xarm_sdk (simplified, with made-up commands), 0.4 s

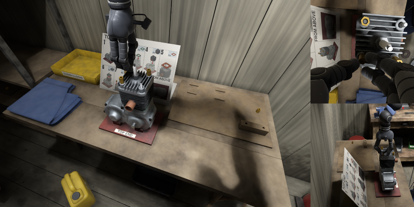R 572 210 304, 0 1 -100, -99 12 1, 6, tips 0 -16 177, 15 14 179, -15 9 178. Base. Camera 132 16 607, 66 14 -74, 21 -98 0
arm.set_servo_cartesian([572.1, 209.8, 303.8, 179.7, 0.4, -96.7])
arm.set_gripper_position(31)
arm.move_thumb(0.0, -16.4, 176.7)
arm.move_index(15.2, 14.2, 178.6)
arm.move_middle(-15.2, 9.1, 178.2)
base.move(0.0, 0.0, 0.0)

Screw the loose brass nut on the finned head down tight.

arm.set_servo_cartesian([577.7, 205.5, 302.9, 179.2, 0.1, -140.3])
arm.set_gripper_position(0)
arm.move_thumb(0.0, 14.0, 161.2)
arm.move_index(15.2, -10.2, 167.1)
arm.move_middle(-15.2, -10.7, 166.8)
